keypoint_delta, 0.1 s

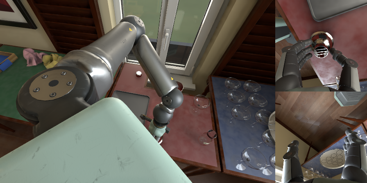R 624 404 -270, 0 100 0, -62 0 79, 126, tips 0 -75 145, 23 74 147, 0 74 147, -23 74 147. L 95 682 229, -1 100 -1, 56 1 83, 50, tips 0 34 145, 23 -33 146, 0 -33 147, -23 -33 146. Base. Head 52 53. Camera 1486, 0 80 60, 100 0 0

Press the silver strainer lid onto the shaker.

R500500500500500500500500500 L500500500498499496503500503t500498500i500504500m500504500r500503500 B500500500
